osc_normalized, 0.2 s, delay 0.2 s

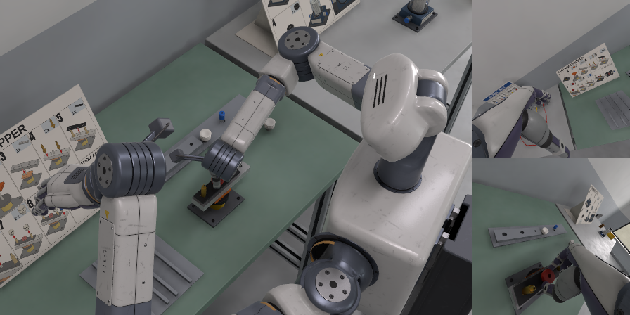R 458 -137 108, 0 -1 -100, 40 -92 1, 14, tips 14 27 124, 15 65 125, 6 45 63, -10 43 56, -22 41 51. L 431 341 548, 0 0 -100, -100 0 0, 96, tips 15 12 123, 21 -106 124, 4 -106 125, -13 -107 122, -28 -104 102. Base. Camera -26 794 1435, 27 -58 -76, -87 -49 6

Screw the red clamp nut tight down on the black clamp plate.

[0.000, 0.000, 0.000, 0.000, 0.000, 0.000, 0.65, -0.015, -0.083, 0.013, -0.007, 0.079, 0.014, 0.000, 0.000, 0.000, 0.000, 0.000, 0.000, 0.000, 0.000, 0.000, 0.000, 0.000, 0.000, 0.000, 0.000, 0.000, -1.00, 0.000, 0.000, 0.000, 0.000, 0.000, 0.000, 0.000, 0.000, 0.000, 0.000, 0.000, 0.000, 0.000, 0.000, 0.000, 0.000, 0.000, 0.000]
